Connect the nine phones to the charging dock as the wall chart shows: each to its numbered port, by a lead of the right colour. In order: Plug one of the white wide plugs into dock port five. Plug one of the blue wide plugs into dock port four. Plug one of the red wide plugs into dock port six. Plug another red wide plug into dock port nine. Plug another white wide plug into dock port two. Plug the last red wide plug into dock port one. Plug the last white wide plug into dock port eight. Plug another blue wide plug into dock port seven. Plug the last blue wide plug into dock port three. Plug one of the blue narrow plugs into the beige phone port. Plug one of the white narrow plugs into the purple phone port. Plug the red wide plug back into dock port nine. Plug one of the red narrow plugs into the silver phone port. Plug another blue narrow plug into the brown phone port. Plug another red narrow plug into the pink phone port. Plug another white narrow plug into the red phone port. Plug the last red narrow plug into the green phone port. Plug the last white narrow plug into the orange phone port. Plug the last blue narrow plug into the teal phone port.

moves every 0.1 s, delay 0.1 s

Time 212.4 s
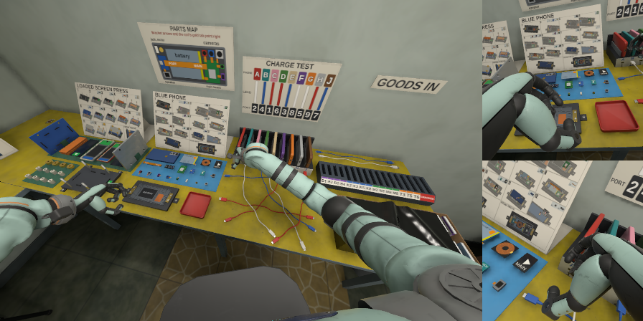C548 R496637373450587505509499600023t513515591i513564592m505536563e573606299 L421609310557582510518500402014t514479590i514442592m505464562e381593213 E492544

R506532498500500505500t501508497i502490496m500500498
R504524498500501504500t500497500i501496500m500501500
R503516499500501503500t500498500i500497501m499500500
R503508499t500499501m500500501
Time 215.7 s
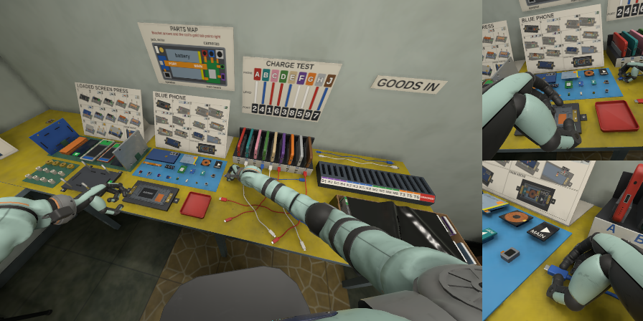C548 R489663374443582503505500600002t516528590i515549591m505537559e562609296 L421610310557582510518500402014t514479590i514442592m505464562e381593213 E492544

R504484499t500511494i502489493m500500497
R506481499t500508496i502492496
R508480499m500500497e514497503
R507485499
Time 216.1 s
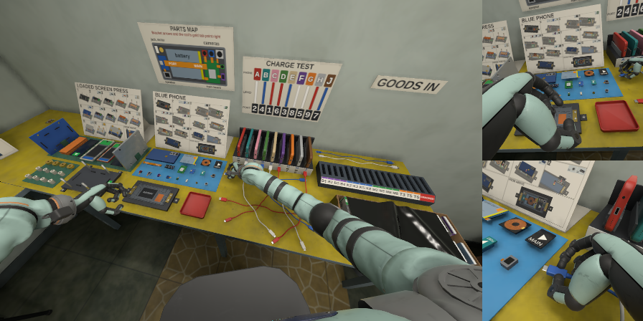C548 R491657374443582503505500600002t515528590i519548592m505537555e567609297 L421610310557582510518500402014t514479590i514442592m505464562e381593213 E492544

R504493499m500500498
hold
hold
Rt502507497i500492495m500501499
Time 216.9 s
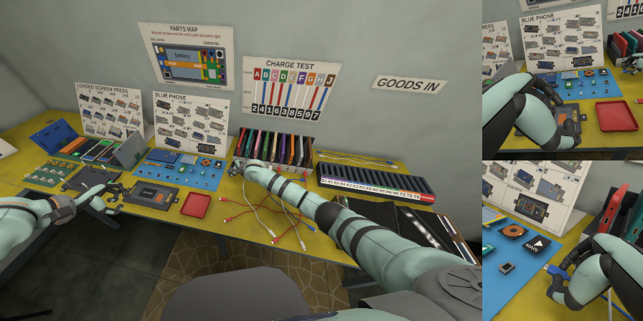C548 R492654373443582503505500600003t516528590i515548592m505538553e569608297 L421609310557582510518500402014t514479590i514442592m505464562e381593213 E492544

hold
hold
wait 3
R500497499
R497493499500500503500
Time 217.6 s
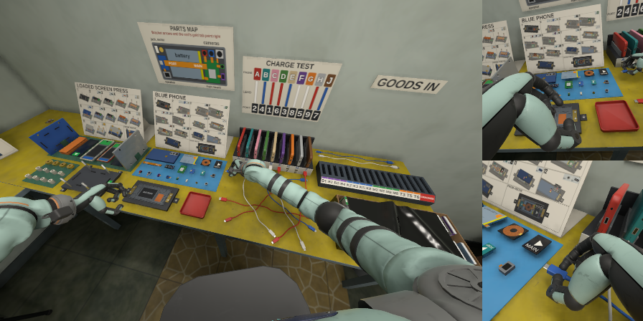C548 R492654373443582503505500600003t516528590i515548592m505538553e568608297 L421609310557582510518500402014t514479590i514442592m505464562e381593213 E492544

R493488499500500506500
R489484499501500507500
R487481499501500508500
R488480499500500509500
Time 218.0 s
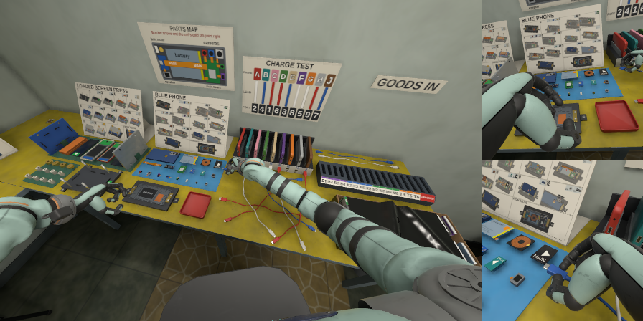C548 R488649373436577503505500600003t516528590i515548592m505538553e568608297 L421609310557582510518500402014t514479590i514442592m505464562e381593213 E492544

R489478498500500509500
R487472498501500510500
R485466498501500510500
R483460497501500511500
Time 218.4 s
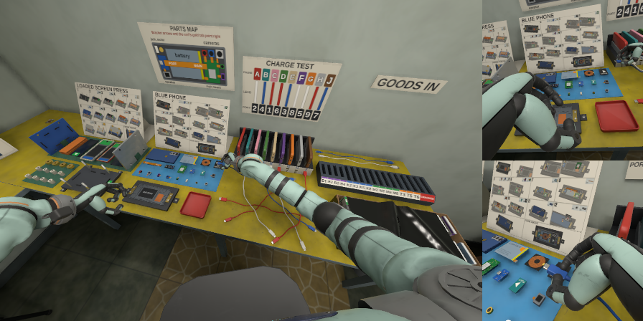C548 R480636373425566504505500600003t516528590i515548592m505538553e566608297 L421609310557582510518500402014t514479590i514442592m505464562e381593213 E492544

R483457497501500512500t500510495i502491494e496496505
R485456497501500512500t500512494i502489493
R488455496500500512500t501513493i503487492
R492453496500500509500t501515492i502486491
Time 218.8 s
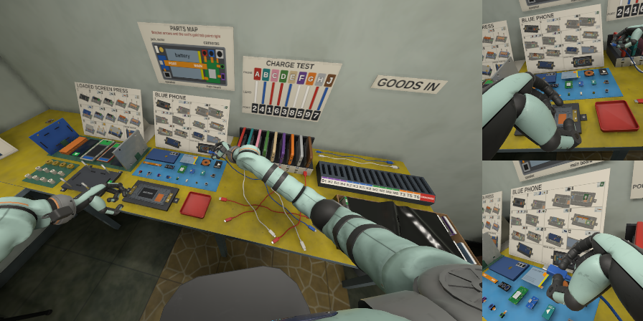C548 R474619372415553504505500600002t515528590i518548592m505538553e565607298 L421609310557582510518500402014t514479590i514442592m505464562e381592213 E492544

R496451495501499506500t502516491i500485489
R500450495501499504500t502517490i503484488
R503450495500500504500
R505450495500500504500e503487512
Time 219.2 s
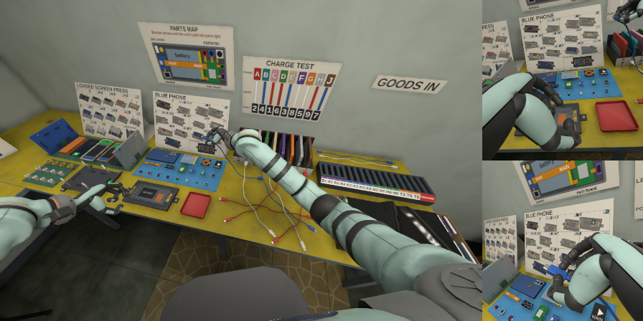C548 R472598370411546504505500600002t515528590i516548592m505538553e564605301 L421609310557582510518500402014t514479590i514442592m505464562e381592213 E492544

R507451494500500503500t502516491i503485490e504485513
R508452494500500502500t502515492e503484513
R510455495t502513493i503487492e503482513
R511459495t501511494i502489493
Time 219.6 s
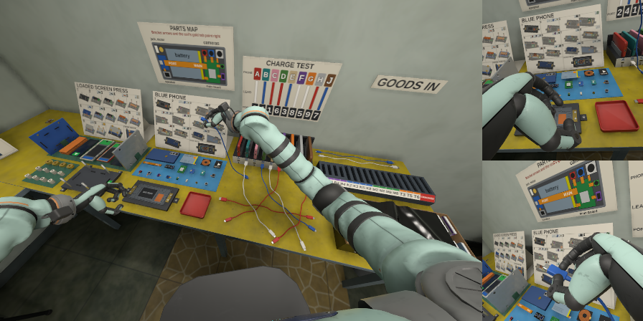C548 R474577368409542504505500600002t515528591i516548592m505538553e566598306 L421609310557582510518500402014t514479590i514442592m505464562e381592213 E492544

R511462495t501509496i502491495
R509468495t501511495i502490494
R508473496t501512493i502488492
R507477497t501511494i502489493
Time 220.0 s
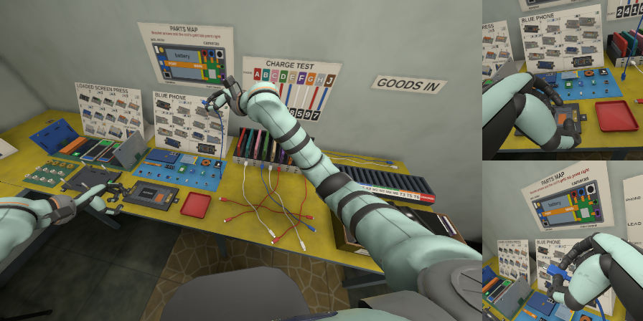C548 R479561366409542504505500600003t515528591i515548592m505538553e568590312 L421610310557582510518500402014t514479590i514442592m505464562e381593213 E492544

R507480497t501508496i502492495
R506484497
R505487498
R503492498
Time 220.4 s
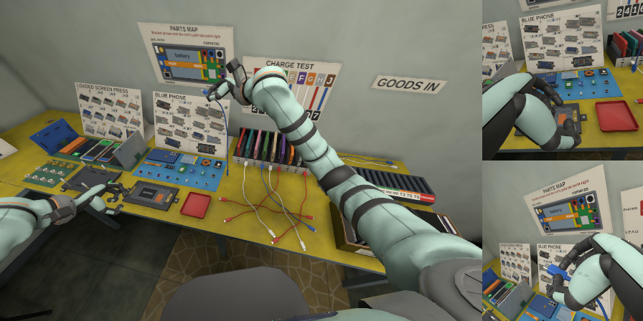C548 R481555366409542504505500600003t516528590i516548592m505538553e568586314 L421610310557582510518500402014t514479590i514442592m505464562e381593213 E492544

hold
R501498499
hold
hold
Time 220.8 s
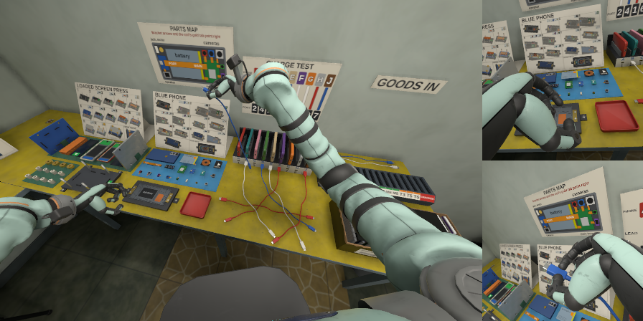C548 R481554366409542504505500600003t516528590i516548592m505538553e568586314 L421610310557582510518500402014t514479590i514442592m505464562e381593213 E492544

hold
hold
R502498498
hold
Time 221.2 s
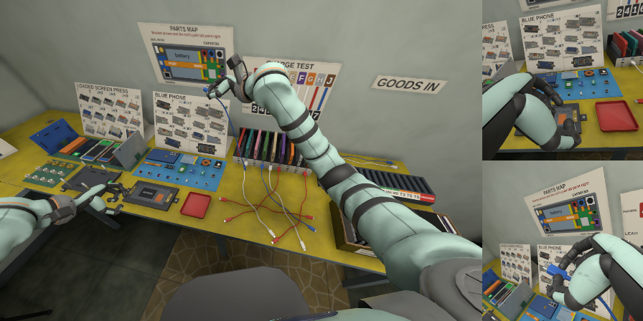C548 R481554366409542504505500600003t516528590i516548592m505538553e568586314 L421610310557582510518500402014t514479590i514442592m505464562e381593213 E492544

hold
hold
hold
hold
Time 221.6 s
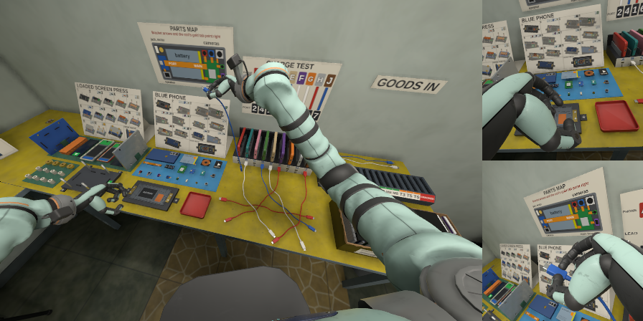C548 R481554366409542504505500600003t516528590i516548592m505538553e568586314 L421610310557582510518500402014t514479590i514442592m505464562e381593213 E492544

hold
hold
hold
hold
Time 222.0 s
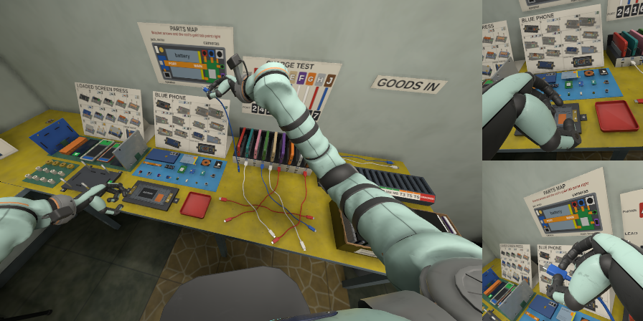C548 R481554366409542504505500600003t516528590i516548592m505538553e568586314 L421610310557582510518500402014t514479590i514442592m505464562e381593213 E492544

hold
hold
hold
hold
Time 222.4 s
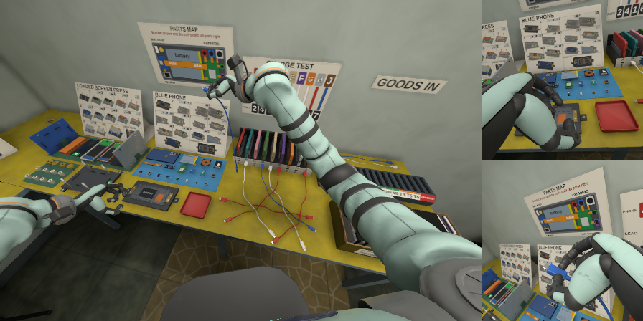C548 R481554366409542504505500600003t516528590i516548592m505538553e568586314 L421610310557582510518500402014t514479590i514442592m505464562e381593213 E492544

hold
hold
hold
hold
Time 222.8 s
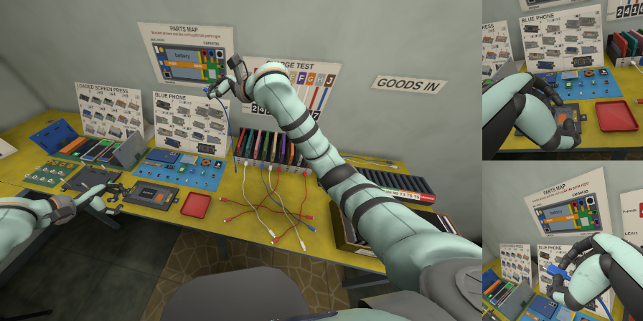C548 R481554366409542504505500600003t516528590i516548592m505538553e568586314 L421610310557582510518500402014t514479590i514442592m505464562e381593213 E492544

hold
hold
hold
hold
